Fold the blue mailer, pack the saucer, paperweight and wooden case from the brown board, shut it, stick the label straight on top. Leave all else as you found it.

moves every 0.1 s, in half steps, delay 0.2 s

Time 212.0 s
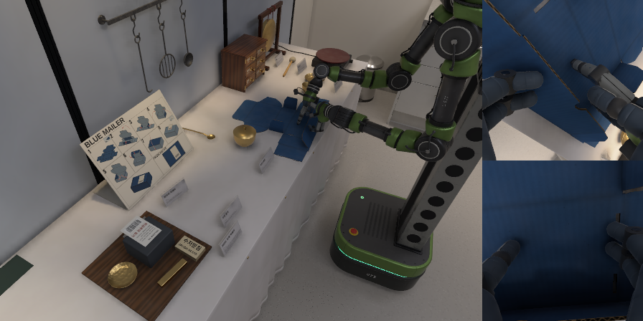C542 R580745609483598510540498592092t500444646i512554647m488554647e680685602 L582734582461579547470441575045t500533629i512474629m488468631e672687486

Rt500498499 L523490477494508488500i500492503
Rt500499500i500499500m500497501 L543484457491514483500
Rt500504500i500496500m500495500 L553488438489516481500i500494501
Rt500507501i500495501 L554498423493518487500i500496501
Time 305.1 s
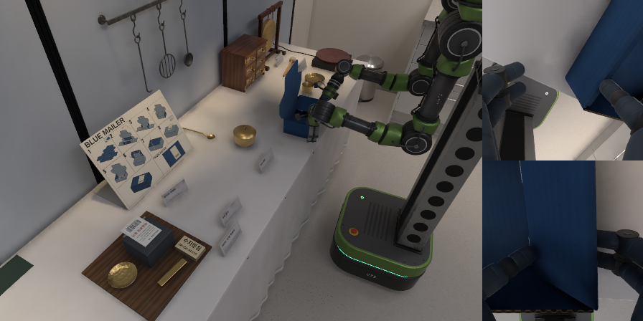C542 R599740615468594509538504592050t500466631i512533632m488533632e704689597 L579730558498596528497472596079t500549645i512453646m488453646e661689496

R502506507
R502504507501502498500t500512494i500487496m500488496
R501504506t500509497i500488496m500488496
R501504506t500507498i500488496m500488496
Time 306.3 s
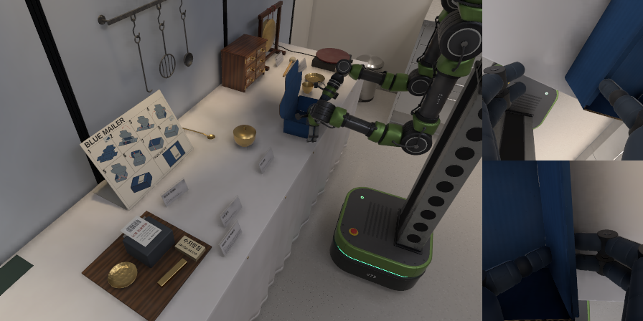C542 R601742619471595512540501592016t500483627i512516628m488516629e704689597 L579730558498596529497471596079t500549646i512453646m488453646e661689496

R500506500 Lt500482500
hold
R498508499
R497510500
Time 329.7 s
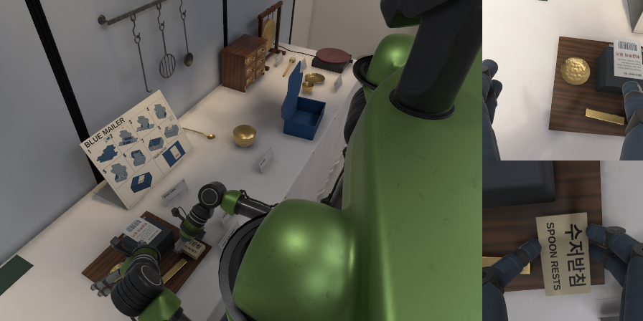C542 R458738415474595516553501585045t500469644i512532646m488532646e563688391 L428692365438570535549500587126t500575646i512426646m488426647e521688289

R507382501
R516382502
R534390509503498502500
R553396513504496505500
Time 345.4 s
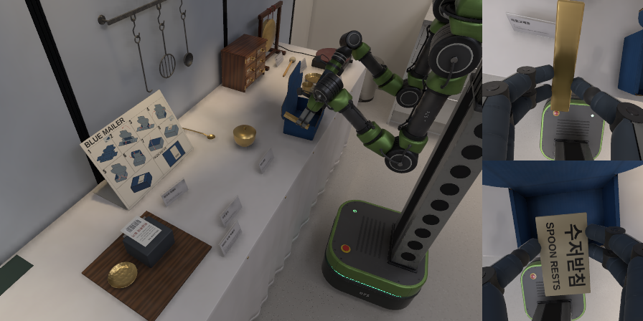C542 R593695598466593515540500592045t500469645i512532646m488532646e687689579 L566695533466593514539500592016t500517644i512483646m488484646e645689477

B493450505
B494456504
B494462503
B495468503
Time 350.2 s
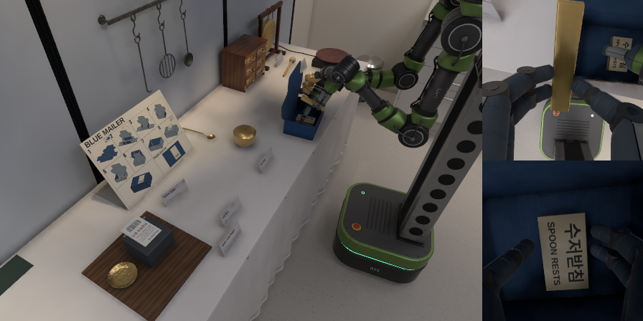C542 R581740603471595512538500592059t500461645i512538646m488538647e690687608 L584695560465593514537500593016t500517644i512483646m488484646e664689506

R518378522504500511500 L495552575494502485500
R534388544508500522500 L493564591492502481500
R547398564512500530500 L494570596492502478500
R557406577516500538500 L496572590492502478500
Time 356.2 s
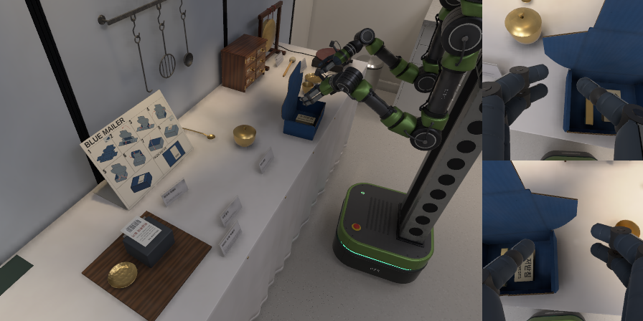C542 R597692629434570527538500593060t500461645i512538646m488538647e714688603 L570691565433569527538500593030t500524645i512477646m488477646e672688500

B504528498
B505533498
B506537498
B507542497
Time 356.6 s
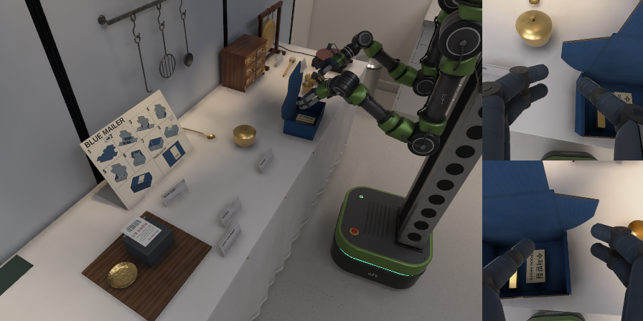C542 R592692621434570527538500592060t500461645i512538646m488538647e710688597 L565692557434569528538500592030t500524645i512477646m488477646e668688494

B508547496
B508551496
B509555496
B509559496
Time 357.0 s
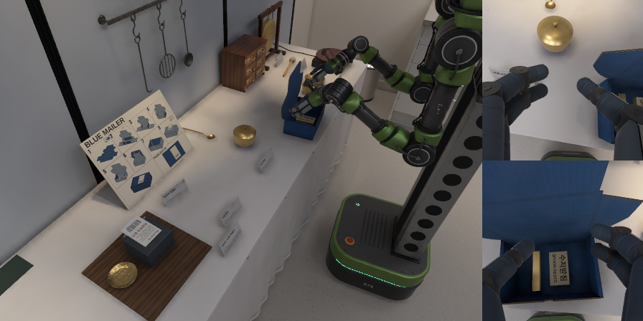C542 R583692607434570528539500592060t500461645i512538646m488538647e701688581 L556692542434569528539500592030t500524645i512477646m488477646e658688479

B510562496
B510565496
B511568495
B511570494
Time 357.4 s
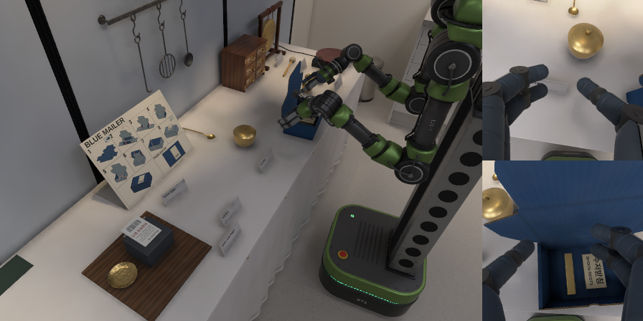C542 R571692586435570529540500592060t500461645i512538646m488538647e689688560 L542691522434569529540500591030t500524645i512477646m488477646e645688458

B512571495
B512573495
B512575495
B512575494
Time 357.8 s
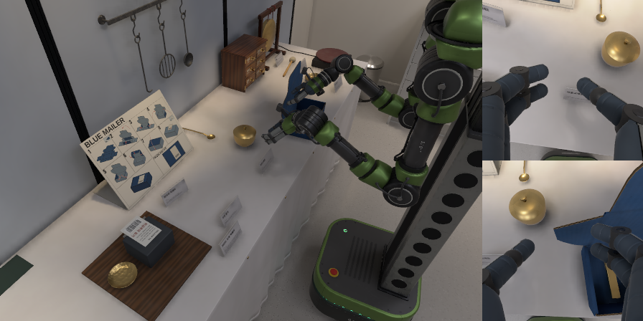C542 R555692562435570530542500591060t500461645i512538646m488538647e673688535 L526692498435569530542500591030t500524645i512477646m488477646e628688434

B512575495
B512575495
B512575495
B513573494
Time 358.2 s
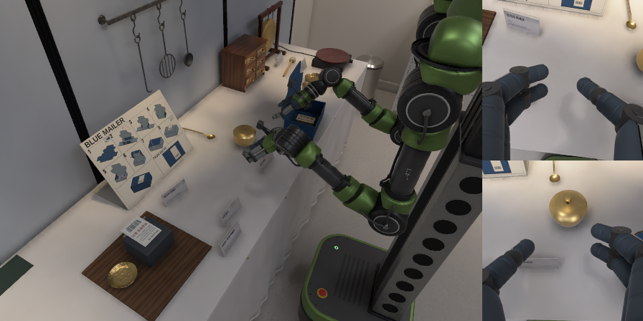C542 R537692533436570531543500590060t500461645i512538646m488538647e652688501 L507692470435569531543500590030t500524645i512477646m488477646e605688401

B512572495
B511570495
B511568495
B511565495
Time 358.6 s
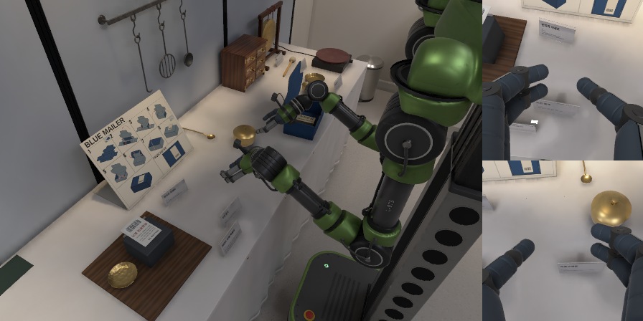C542 R520692509436570532545500590060t500461645i512538646m488538647e635688475 L489692447436570532545500589030t500524645i512477646m488477646e586688376

B510562496
B509558496
B509554496
B508551496
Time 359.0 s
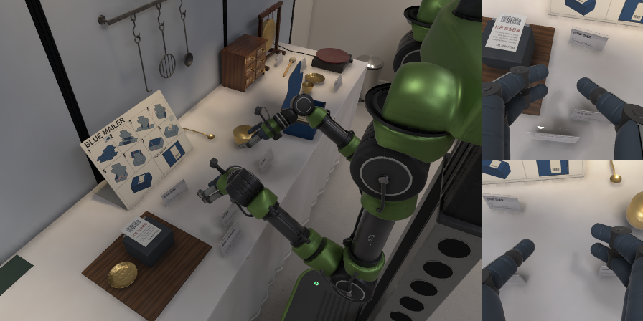C542 R507692491437570533546500589060t500461645i512538646m488538647e624688458 L475692429436569533546500589030t500524645i512477646m488477646e574688359

B507547497
B507542497
B506537497
B505532497
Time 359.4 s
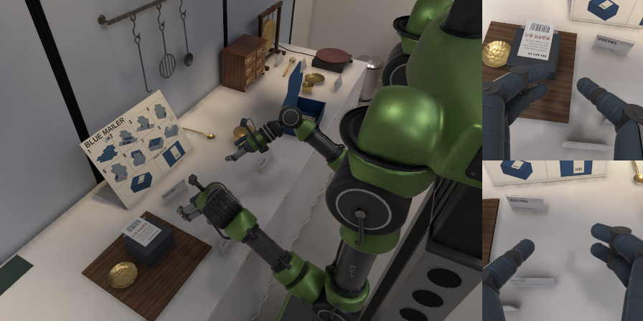C542 R496692474437570533547500589060t500461645i512538646m488538647e611688440 L463692413436569534547500588030t500524645i512477646m488477646e560688341

B504527498
B504521499
B503516499
B502510499
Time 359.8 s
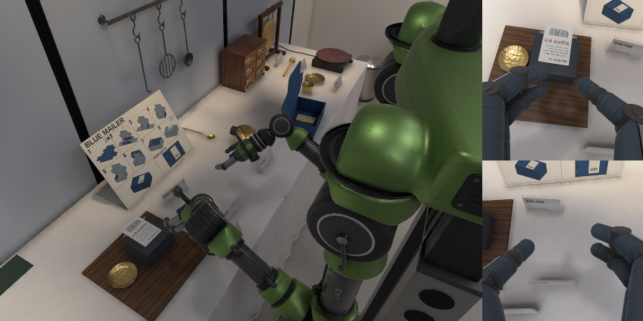C542 R488692465437570534547500588060t500461645i512538646m488538647e603688428 L455692403437569534547500588030t500524645i512477646m488477646e551688330

hold
hold
hold
hold
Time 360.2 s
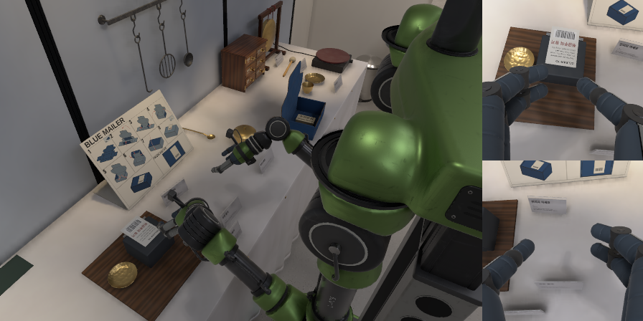C542 R486692462437570534547500588060t500461645i512538646m488538647e600688424 L453692401437569534548500588030t500524645i512477646m488477646e548688327

hold
hold
L489504494501494493500t500508500i500492500m500492500
L478510493498486486500t500516500i500484500m500484500
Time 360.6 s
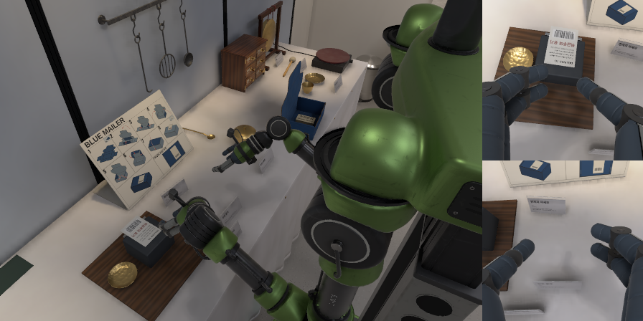C542 R487692463437570534547500588060t500461645i512538646m488538647e600688425 L454692401437569534548500588030t500524645i512477646m488477646e548688327

L462518491499478479500t500523500i500477500m500477500
L451524488498472473500t500526500i500474500m500474500
L444528484498468470500t500523500i500477500m500477500
L442528483497468468500i500485500
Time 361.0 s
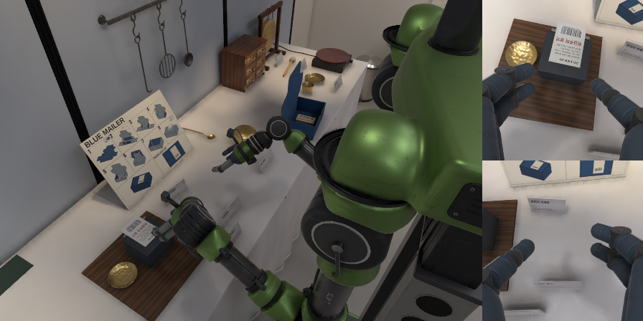C542 R487692462437570534547500588060t500461645i512538646m488538647e600688425 L449694400440575529540497592067t500543646i512459646m488459647e545689329

L442528483497468468500
L444528484497468468500
L444528484497468468500
L442528483497468468500m500499500
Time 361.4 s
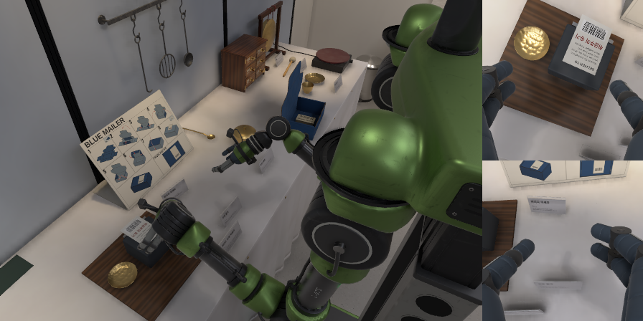C542 R486692462437570534547500588060t500461645i512538646m488538647e600688425 L438700397453586517519492598104t500561645i512440647m488440647e532688335

L442528483497468468500
L442528483497468468500
L442528483497468468500
L442528483497468468500
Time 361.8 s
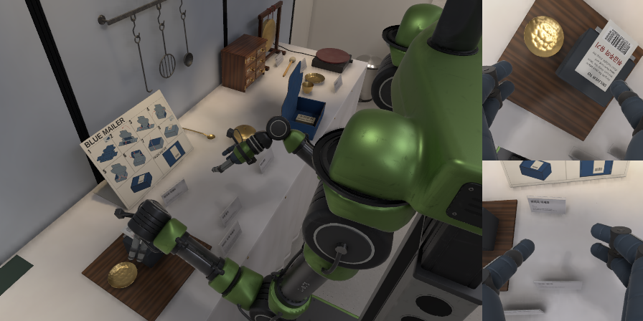C542 R486692462437570534547500588060t500461645i512538646m488538647e600688425 L429705394468594508499491600104t500561645i512440647m488440647e521686339

L442528483496466469500
L442528483498468470500
L445530486498468470500
L451536485498470470500
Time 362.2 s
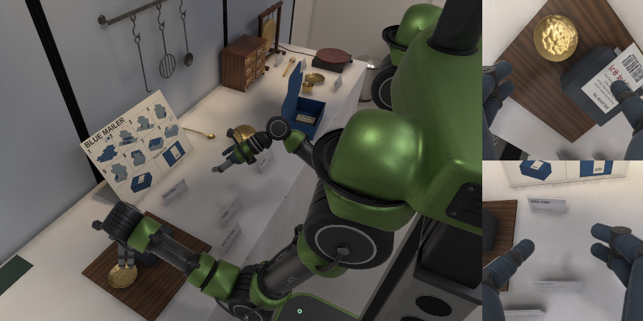C542 R486692462437570534547500588060t500461645i512538646m488538647e600688425 L421710391483599502481494598104t500561645i512440647m488440647e512682342

L463550489499478479500
L475562490500486487500
L486564495
L496554499
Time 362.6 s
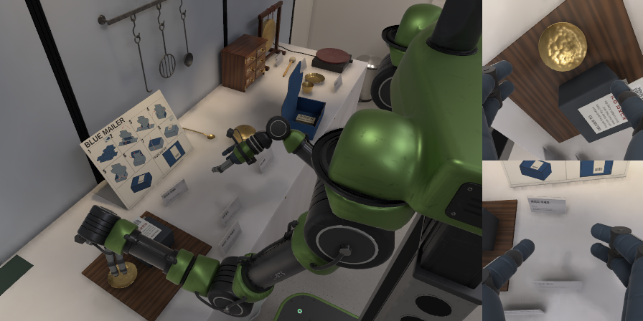C542 R486692462437570534547500588060t500461645i512538646m488538647e600688424 L413717389499600500465499594104t500561645i512440647m488440647e501677344

L500534500
L503516500
hold
hold
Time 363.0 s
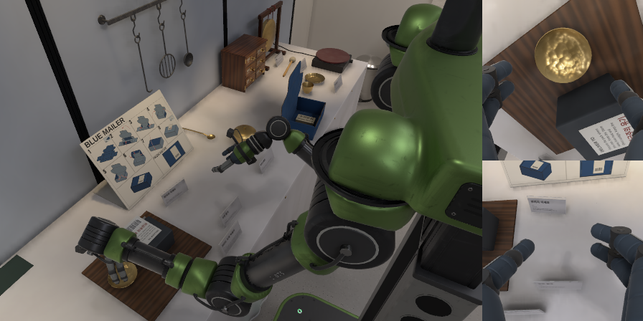C542 R487692462437570534547500588060t500461645i512538646m488538647e601688424 L412725388500600500464500593104t500561645i512440647m488440647e500677344

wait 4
L502496501
hold
hold
L498510499
L497528498
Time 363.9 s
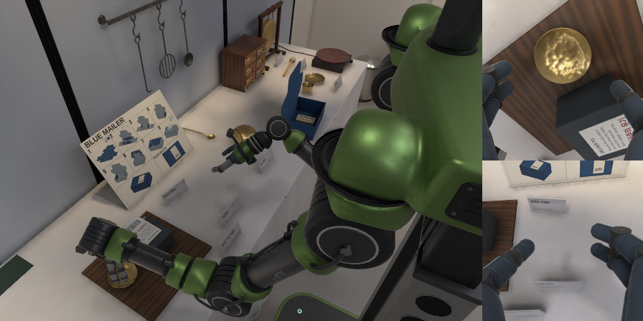C542 R486692462437570534547500588060t500461645i512538646m488538647e600688424 L412726388500600500464500593104t500561645i512440647m488440647e500677344

L494556495
L492574497
L495574496
L498562499
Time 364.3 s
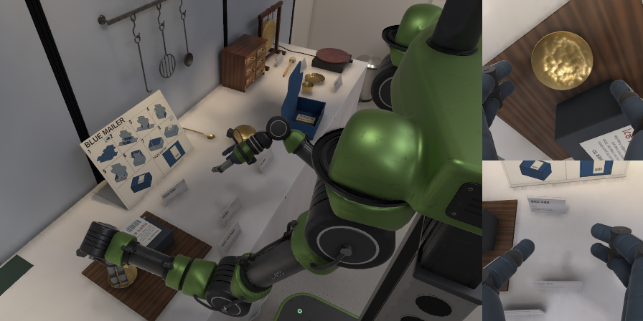C542 R487692462437570534547500588060t500461645i512538646m488538647e600688424 L411731388500600500464500593105t500561645i512440647m488440647e499677344

L501546498
L503534500
hold
hold
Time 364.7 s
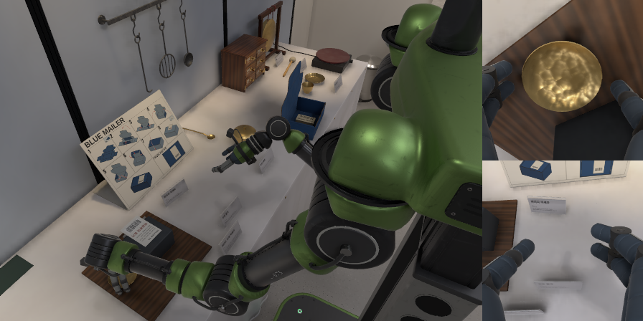C542 R486692462437570534547500588060t500461645i512538646m488538647e600688424 L410743388500600500464500593105t500561645i512440647m488440647e498676345

hold
L501500498
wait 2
L501498498t500492500i500508500m500508500
Lt500488500i500512500m500512500
L502498501500500500500t500488500i500512500m500512500
L502498501t500488500i500512500m500512500
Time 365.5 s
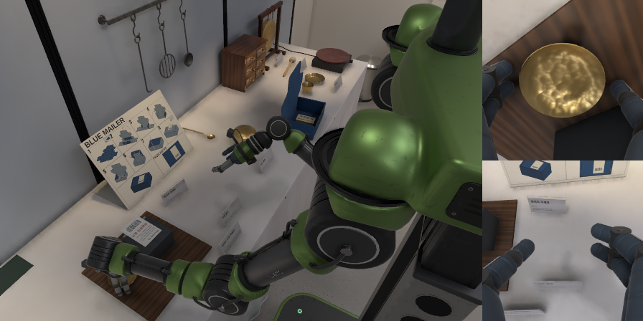C542 R487692462437570534547500588060t500461645i512538646m488538647e600688424 L410744388500600500464500593102t500560646i512441647m488441647e498676345

Lt500498500i500501500m500501500
Lt500496500i500503500m500503500
hold
L501496498t500494500i500506500m500505500
L501484498t500494500
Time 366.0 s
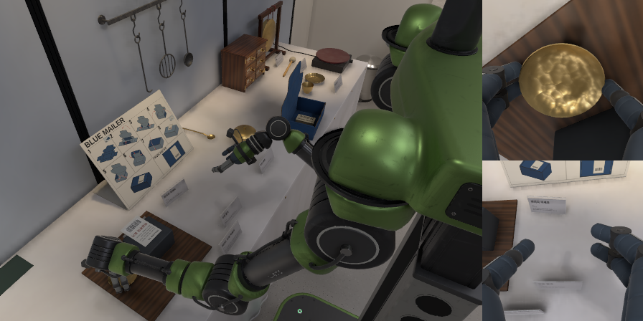C542 R486692462437570534547500588060t500461645i512538646m488538647e600688424 L410744388500600500464500593082t500550645i512451646m488450646e498676345

L501468498m500506500
L503442500t500494500
L503416500
L502394501
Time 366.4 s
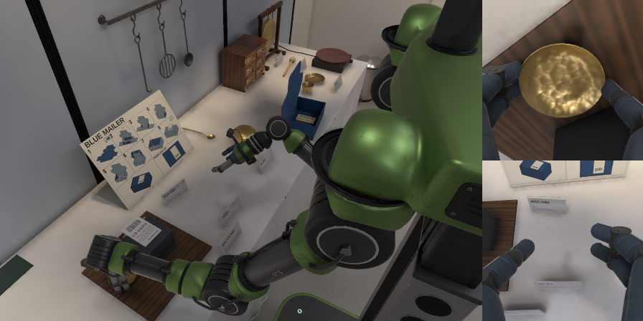C542 R486692462437570534547500588060t500461645i512538646m488538647e600688424 L410742388500600500464500593081t500549645i512452646m488451646e498676345

L503382500
L513384500498502499500
L529392502498504499500
L555412504500510500500
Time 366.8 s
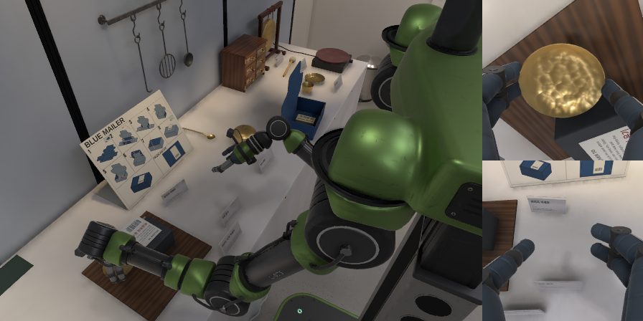C542 R486692462437570534547500588060t500461645i512538646m488538647e601688424 L410726388500600500464500593081t500549645i512452646m488451646e499676344

L581432507500518500500
L602448508500524500500
L615454511500526500500
L621458510500526497500
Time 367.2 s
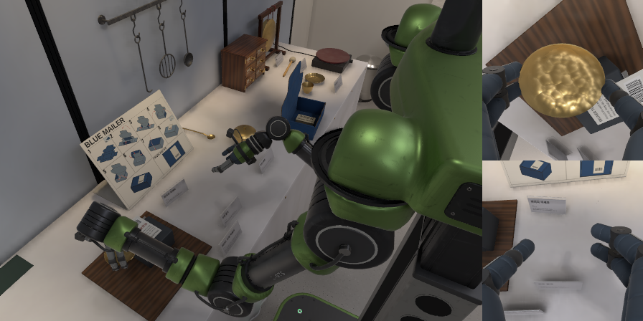C542 R486692462437570534547500588060t500461645i512538646m488538647e601688424 L417711389499600500468500595081t500549645i512452646m488451646e502678344

L624460510500528497500
L624462510500528497500
L624462513500528500500
L623462511500526500500
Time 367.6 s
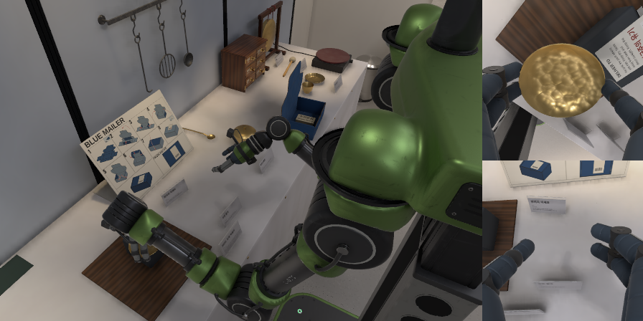C542 R487692462437570534547500588060t500461645i512538646m488538647e600688424 L436704391499600500483500599081t500549645i512452646m488451646e512683343

L617462509500526500500
L595470508500522497500
L571478507500516497500
L540488503
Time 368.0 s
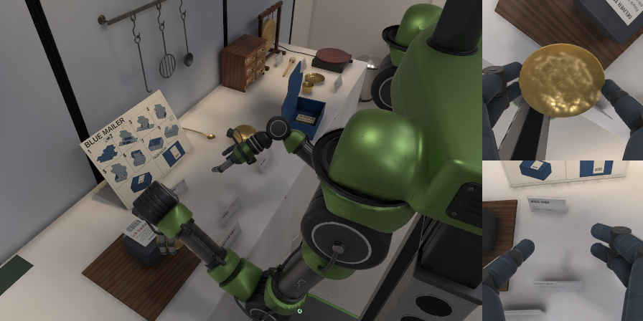C542 R487692462437570534547500588060t500461645i512538646m488538647e600688425 L459697393499600500500500600081t500549645i512452646m488451646e524686340

hold
hold
L503498500
hold
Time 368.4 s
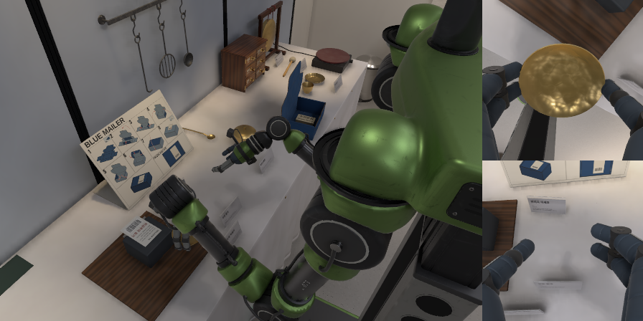C542 R486692462437570534547500588060t500461645i512538646m488538647e600688425 L465695394500600500505500600081t500549645i512452646m488451646e526687340

hold
B500498500
B499495500
B498490501
B498484501
B497478502
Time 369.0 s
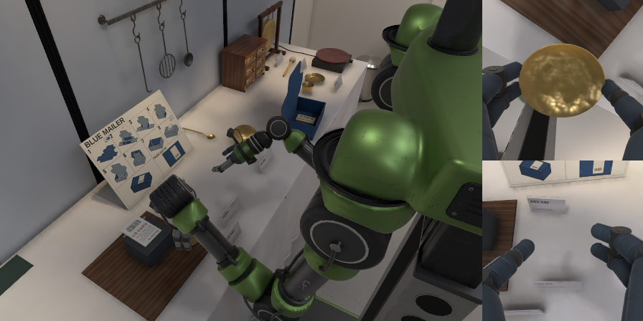C542 R487692463437570534547500588060t500461645i512538646m488538647e602688426 L466695395500600500505500600081t500549645i512452646m488451646e527687341

B496472502
B495467502
B494462503
B493458503
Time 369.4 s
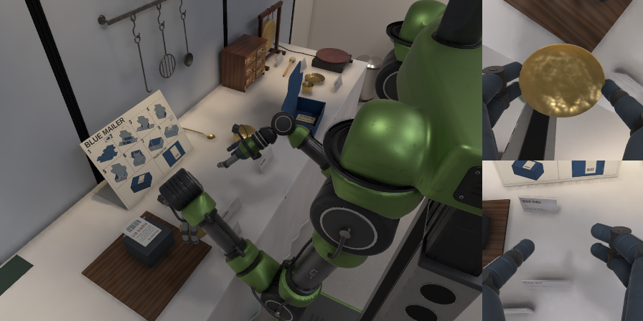C542 R493692471437570534547500588060t500461645i512538646m488538647e608688435 L472695402500600500505500600081t500549645i512452646m488451646e534687350

B493453504
B493449504
B492445504
B491441504
